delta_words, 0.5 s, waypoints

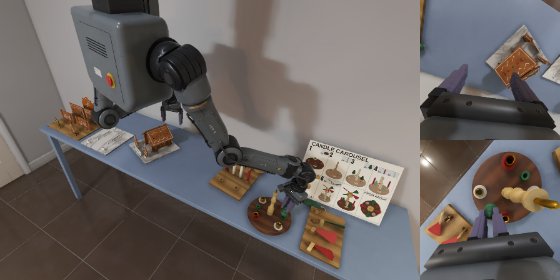R 383 866 673, -16 98 -8, -47 0 88, 17. L -191 715 1149, 0 100 0, -96 0 29, 94. Base. Camera 1755, 2 59 80, 100 -4 0

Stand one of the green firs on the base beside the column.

R down 11 away 2 close 16 L right 0 B500500500
